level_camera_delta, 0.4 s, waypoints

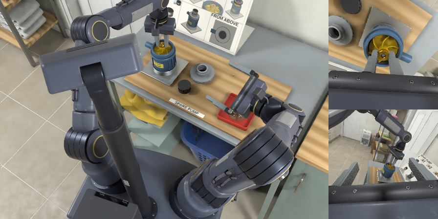R 101 882 681, -74 7 67, 59 -42 69, 110. L -94 1078 1041, 0 100 0, -97 0 23, 24. Camera 1244, -7 83 56, 100 8 0

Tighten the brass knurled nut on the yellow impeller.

R500500500500500500500 L500501500500594500477
